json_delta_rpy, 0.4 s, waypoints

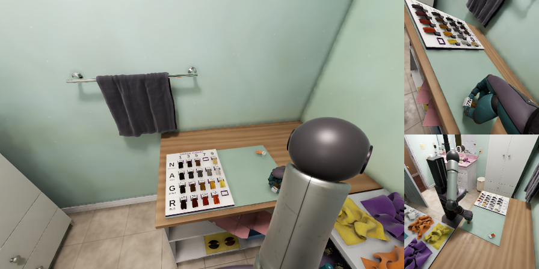R 410 -206 34, 0 0 -100, 80 60 0, 8, tips 15 29 124, 15 62 125, 7 44 68, -10 40 61, -21 40 55. Base. Camera 28 146 639, 79 -6 -61, -7 -100 0

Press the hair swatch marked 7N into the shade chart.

{"arm": {"position": {"x": 33.2, "y": 47.3, "z": 47.7}, "rotation": {"roll": -0.1, "pitch": 0.1, "yaw": -19.8}, "grip": 0.00, "thumb": {"thumb_x": 1.1, "thumb_y": 14.9, "thumb_z": -4.6}, "index": {"index_x": 2.1, "index_y": -15.5, "index_z": -5.0}, "middle": {"middle_x": 0.0, "middle_y": 0.0, "middle_z": -4.1}, "ring": {"ring_x": 0.0, "ring_y": 1.1, "ring_z": -3.6}, "little": {"little_x": -0.2, "little_y": 1.1, "little_z": -2.8}}, "base": {"forward": 0.0, "left": 0.4, "turn_left": 0.0}}
